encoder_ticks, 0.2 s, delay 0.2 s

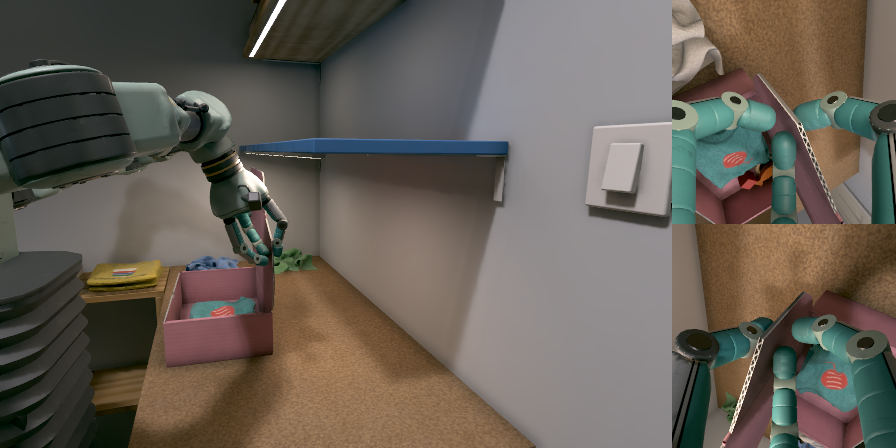R joints 106 26 -91 103 -125 95 64, 561 -54 212, 41 14 -90, -89 27 -37, 15, tips 0 -15 147, 13 8 147, -13 8 146. L joints 109 65 -94 103 -117 92 30, 547 361 212, 42 -11 -90, 87 33 37, 14, tips 0 16 133, 13 -8 132, -13 -7 132. Torso joints 264. Base. Camera 513 -765 385, 23 96 -17, 97 -23 1
3258,2349,1015,3222,623,3125,2775,15,0,-15,147,13,8,147,-13,8,146,3291,2786,979,3222,714,3100,2385,14,0,16,133,13,-8,132,-13,-7,132,264,0,0,2048

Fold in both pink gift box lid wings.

3246,2350,1036,3241,600,3154,2916,14,0,-15,147,13,8,147,-13,7,146,3281,2796,998,3244,705,3113,2526,15,0,15,133,13,-8,133,-13,-7,133,264,0,0,2048
